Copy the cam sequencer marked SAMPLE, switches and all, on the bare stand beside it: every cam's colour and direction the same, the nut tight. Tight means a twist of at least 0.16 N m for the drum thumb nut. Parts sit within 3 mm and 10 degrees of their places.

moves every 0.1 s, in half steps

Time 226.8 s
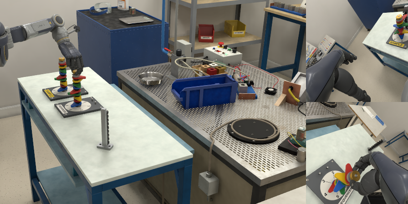C524 R411674717501600500565499424022t516529624i524566625m506565625r491540559l479540554e344624671 L316637700500600500504500400096t515512623i521394624m504394625r487393622l472396602e239595665

R500498494501570502500
R500498494501536502500t501520493l500501498
hold
Ri498492498r499501499
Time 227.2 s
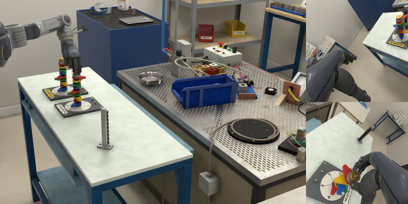C524 R411674717501600500545499411022t515528624i524565625m506564625r491541557l479541552e358621673 L316637700500600500504500400096t515512623i521394624m504394625r487393622l472396602e239595665

hold
R499498496501502502500t501512497i499495499m500495498
R499498496501504502500t500501500i500499500m500499500r501499500
R498498493501494502500t500499500i501501500m500501500
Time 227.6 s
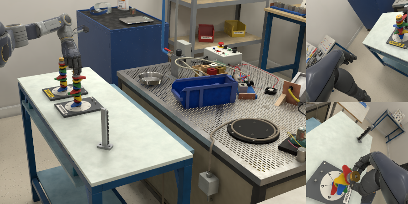C524 R411674717500600500544500410024t515526624i524566625m506565625r490541557l479541551e359621673 L316637700500600500504500400096t515512623i521394624m504394625r487393622l472396602e239595665

R497498495502470501500t500498500i500503500m500503500
R497500497500442500500t500498500i500504500m500504500e418514490
R497500497500416500500t500496500i500505500m500506500r500500502l500499502
R495498496500402500500t500496500m500505500r499499505l500499503
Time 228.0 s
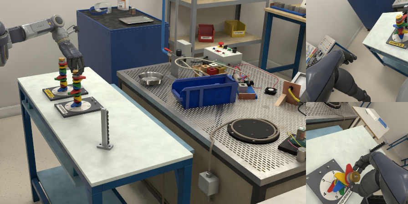C524 R411675716499600500581501441033t515523624i524570625m506570625r491541558l479540552e343624671 L316637700500600500504500400096t515512623i521394624m504394625r487393622l472396602e239595665

R497496497500396500500r499499505e400516464
R499496498501398498500t500499500l500499505
R499498498502402499500i500501500r500500502
R501500498502408499500t500506500i500496500m500495500r500500504l501499505e459474483
